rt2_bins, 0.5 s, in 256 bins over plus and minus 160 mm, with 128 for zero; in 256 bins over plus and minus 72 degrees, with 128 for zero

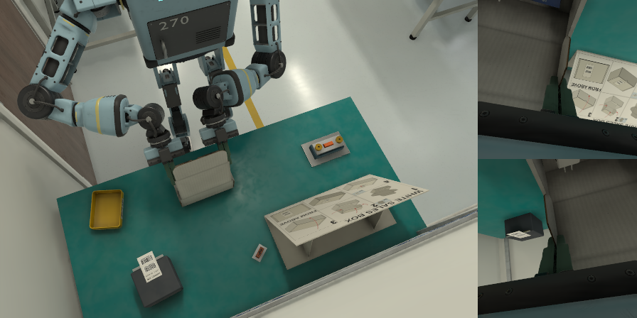R 514 -204 169, 78 1 -62, -1 100 0, 1. L 508 -29 167, 79 1 -62, -1 100 0, 1. Base. Camera 906 -181 1242, -34 16 -93, 36 93 3

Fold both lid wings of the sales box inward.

0 99 129 103 134 96 120 248 98 126 102 124 97 136 247 128 128 128
